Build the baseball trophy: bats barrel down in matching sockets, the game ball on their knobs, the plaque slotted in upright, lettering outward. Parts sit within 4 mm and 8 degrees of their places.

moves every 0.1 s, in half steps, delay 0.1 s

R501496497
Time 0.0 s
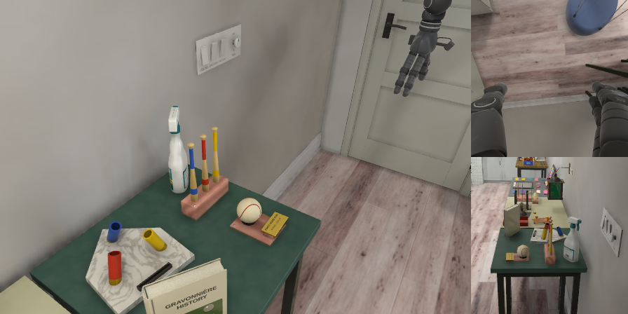C534 R656620546500600499432500427152t500408677i515590678m485590678e738461534

B501503503
B502510509
B504519518
R493496492 B507529527
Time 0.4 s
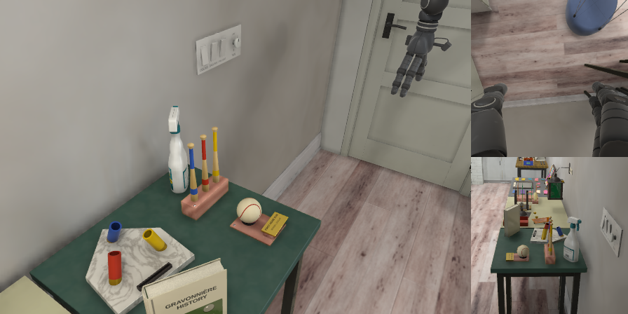C534 R651621544500600499433499426152t500408677i515590678m485590678e734461533

B509538536
B510547543
B511553550
B511558555
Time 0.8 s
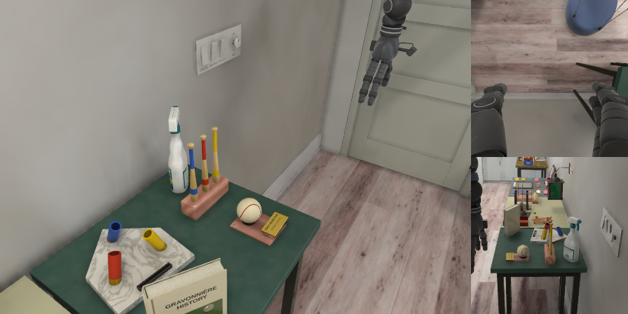C534 R613621526500600499442500418152t500408677i515590678m485590678e701461526

B512563559
B513566561
B513566562
B512566562
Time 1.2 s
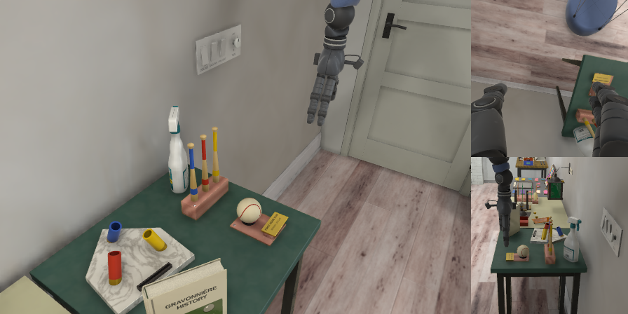C534 R563620491501600499458500409152t500408677i515590678m485590678e651461508

B512564560
B512560557
B511554551
B510548545
